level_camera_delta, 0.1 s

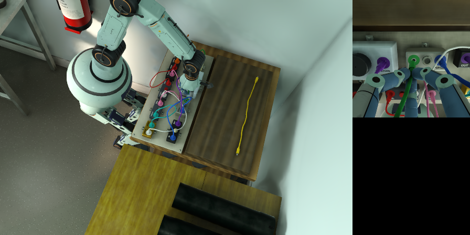R 153 1296 743, 1 100 0, -75 1 -66, 4, tips 0 -11 147, 9 5 147, -7 4 147. Base. Camera 2196, 7 90 43, 100 -8 0

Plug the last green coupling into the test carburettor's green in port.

R499501500500500500497t500501499i498499499m501500500 B500500500
